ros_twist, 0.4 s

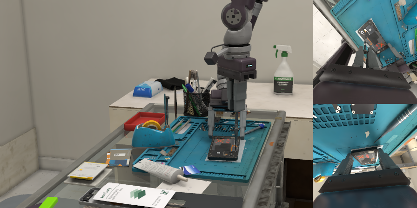R 402 74 25, -8 59 -80, -99 -14 0, 74. L 357 172 136, 0 -1 -100, 74 -67 0, 14. Base. Camera 121 1414 486, 33 -91 -26, -94 -33 -3

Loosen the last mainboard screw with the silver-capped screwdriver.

right_twist: {linear: {x: 0.000, y: 0.000, z: 0.000}, angular: {x: 0.00, y: 0.00, z: 0.00}}
right_gripper: {position: 0.068}
left_twist: {linear: {x: 0.006, y: 0.002, z: 0.000}, angular: {x: 0.01, y: 0.01, z: 2.08}}
left_gripper: {position: 0.000}
cmd_vel: {linear: {x: 0.000, y: 0.000}, angular: {z: 0.000}}
